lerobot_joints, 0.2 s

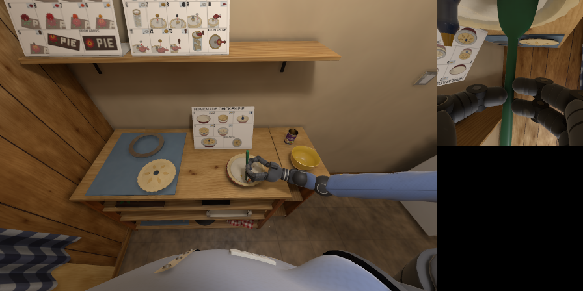R joints 68 68 -123 118 25 21 -37, 578 -157 162, 36 93 -13, -93 36 -1, 5, tips 0 -16 159, 15 12 161, -15 13 160. Torso joints 863. Base. Head 0 49. Camera 133 -9 836, 66 0 -75, 0 -100 -1
{"j1.pos": 67.9, "j2.pos": 68.2, "j3.pos": -123.2, "j4.pos": 118.5, "j5.pos": 24.8, "j6.pos": 20.8, "j7.pos": -37.1, "grip.pos": 4, "thumb_x.pos": 0.0, "thumb_y.pos": -15.5, "thumb_z.pos": 159.2, "index_x.pos": 15.2, "index_y.pos": 12.1, "index_z.pos": 160.5, "middle_x.pos": -15.2, "middle_y.pos": 12.5, "middle_z.pos": 160.1, "t1.pos": 863.1, "forward.pos": 0.0, "left.pos": 0.0, "turn_left.pos": 0.0, "pan.pos": 0.0, "tilt.pos": 48.6}

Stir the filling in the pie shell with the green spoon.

{"j1.pos": 69.5, "j2.pos": 70.0, "j3.pos": -123.9, "j4.pos": 116.1, "j5.pos": 24.5, "j6.pos": 24.9, "j7.pos": -35.3, "grip.pos": 0, "thumb_x.pos": 0.0, "thumb_y.pos": 0.4, "thumb_z.pos": 147.2, "index_x.pos": 15.2, "index_y.pos": 1.2, "index_z.pos": 154.8, "middle_x.pos": -15.2, "middle_y.pos": 1.5, "middle_z.pos": 155.0, "t1.pos": 862.7, "forward.pos": -0.1, "left.pos": -0.1, "turn_left.pos": 0.0, "pan.pos": 0.0, "tilt.pos": 48.5}
